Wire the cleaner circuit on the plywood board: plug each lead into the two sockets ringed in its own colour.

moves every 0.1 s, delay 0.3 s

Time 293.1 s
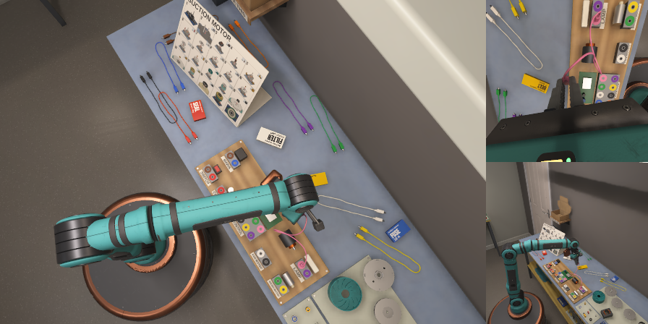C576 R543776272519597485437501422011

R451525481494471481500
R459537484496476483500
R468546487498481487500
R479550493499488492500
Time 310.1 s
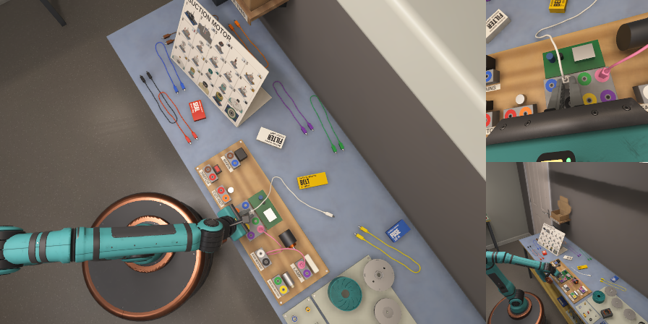C576 R505811275554576535554500416011

hold
hold
R498496498
R494489496
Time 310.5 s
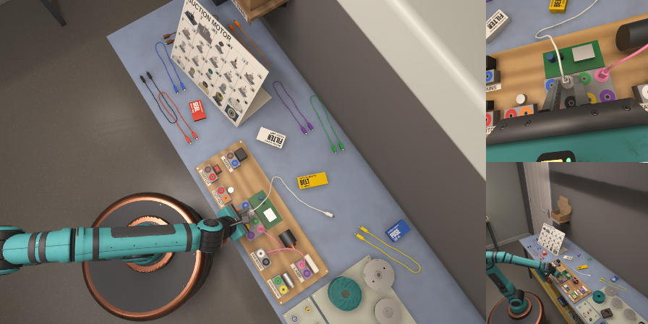C576 R505810275554576535554500416024

R489477492500498501500
R485463487498495503500
R490455485495489506500
R501453486492482510500
R516459489487474514500
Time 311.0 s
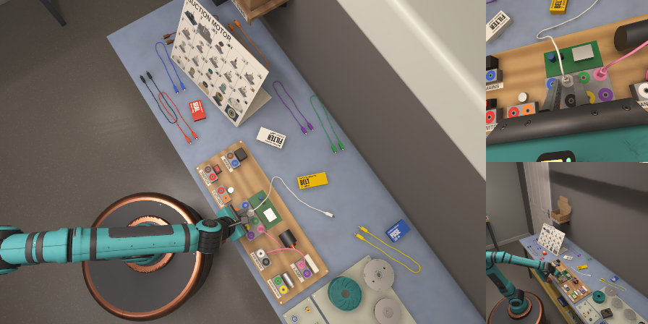C576 R504807274554577535555500416024

R532467493482466518500
R545476496477461518500
R554484498473458517500
R559492501471456513500
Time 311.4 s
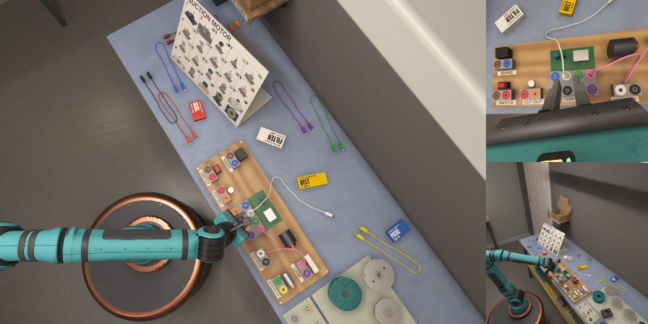C576 R502792270540584537568499427024

R561497502469455510500
R563501504467455505500
R565503505466455501500
R566505506466454495500
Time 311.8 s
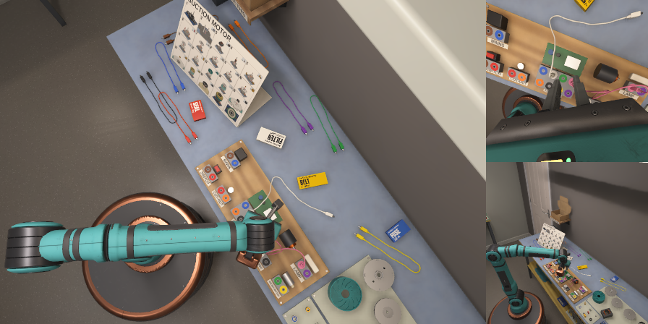C576 R519786269508598520594499466024

R566508506467454491500
R566511506468454487500
R565513507470454483500
R563517507473455479500
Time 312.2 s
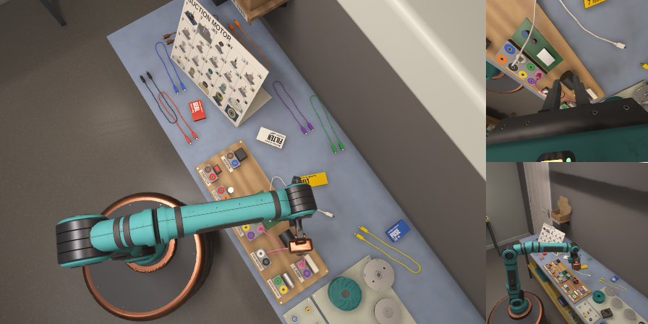C576 R540787270503599484598500518024

R559520507477456477500
R550524506482461477500
R540528505487468480500
R528529505492477485500
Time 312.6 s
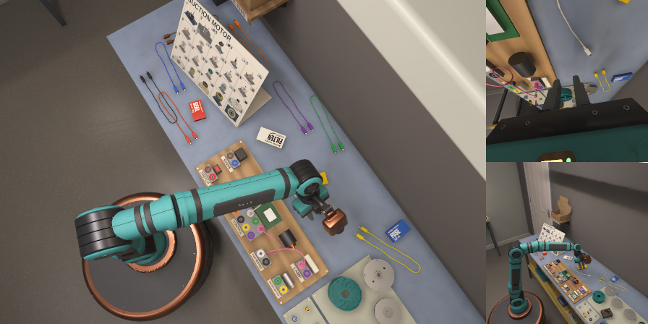C576 R563791272534585460575500566024

R516526504496485490500
R507519503
R501510501
R499503500500499499500
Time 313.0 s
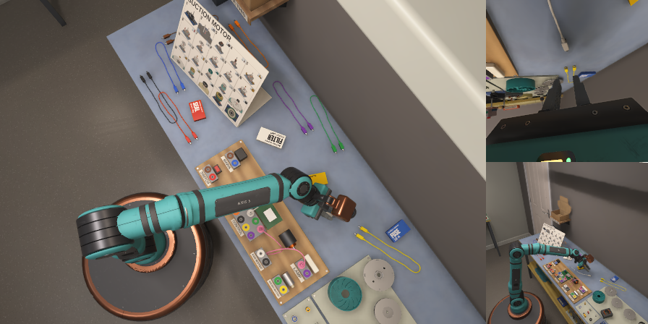C576 R578800274567567466544501590024

hold
hold
hold
R499508500
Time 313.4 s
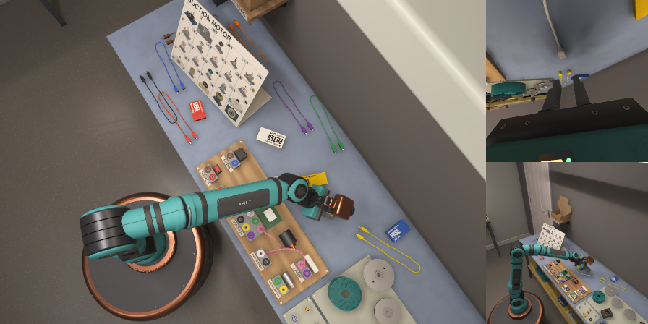C576 R580805275572563470538500592024

R498518500500501500500
R497528501500502500500
R497529501
R497526501500502500500
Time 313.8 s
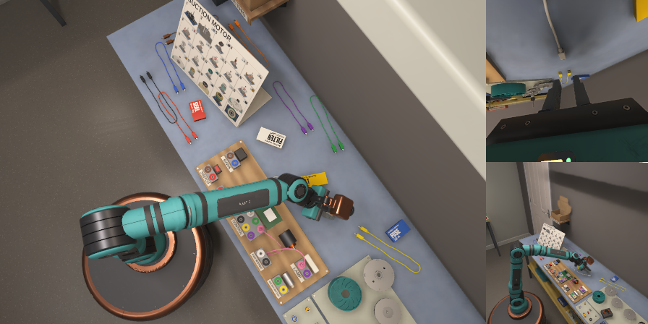C576 R580806275572563470538500592024

R498520500
R499513500
R499507500
hold
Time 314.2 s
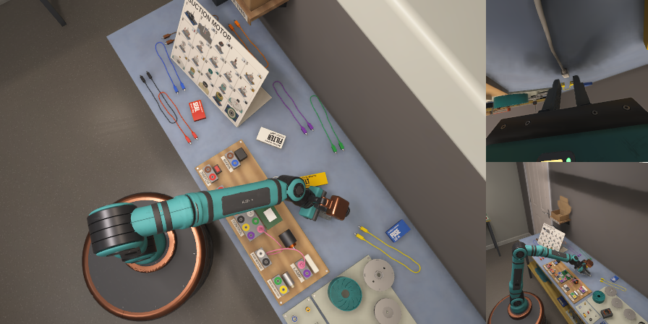C576 R579816275571563469540500592024

hold
hold
R499500500500500500476
hold
hold
